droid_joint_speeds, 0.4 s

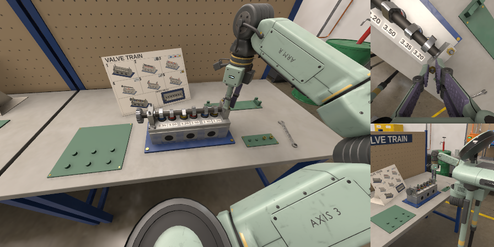R joints 85 112 -66 99 -63 108 -20, 609 -223 176, 0 0 -100, 68 -74 0, 12. Torso joints 587. Base. Head -7 45. Camera 237 -10 459, 70 -9 -70, -12 -99 0

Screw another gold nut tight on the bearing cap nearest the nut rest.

[0.00, 0.00, 0.00, -0.01, 0.00, 0.00, 2.17, 0.92, -0.001, 0.000, 0.000, 0.000, 0.00, 0.00]
